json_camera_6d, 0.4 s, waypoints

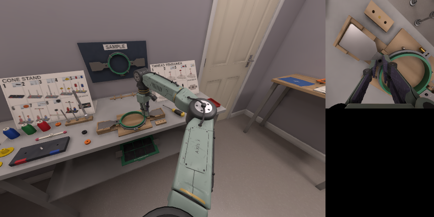R -109 23 723, 0 81 59, -50 51 -70, 16. Base. Camera 482, 0 -81 -59
{"arm": {"position": [-0.109, 0.023, 0.723], "rotation": [0.866, 0.293, -0.406, -0.500, 0.508, -0.701], "gripper": 0.016}, "base": [0.000, 0.000, 0.000]}

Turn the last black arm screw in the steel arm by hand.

{"arm": {"position": [-0.109, 0.028, 0.718], "rotation": [0.901, -0.255, 0.350, 0.433, 0.530, -0.729], "gripper": 0.016}, "base": [0.000, 0.000, 0.000]}
